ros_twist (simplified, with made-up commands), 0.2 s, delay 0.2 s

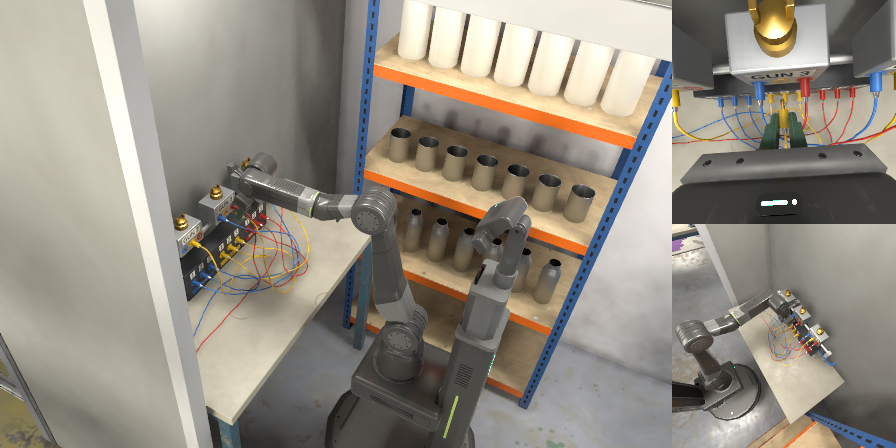R 648 0 1032, 37 1 -93, 1 -100 0, 12. Base. Camera -249 1150 2256, 33 -68 -66, -88 -47 4

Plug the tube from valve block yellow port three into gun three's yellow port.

twist: {linear: {x: 0.011, y: 0.000, z: -0.007}, angular: {x: 0.00, y: 0.02, z: -0.01}}
gripper: {position: 0.000}
cmd_vel: {linear: {x: 0.000, y: 0.000}, angular: {z: 0.00}}
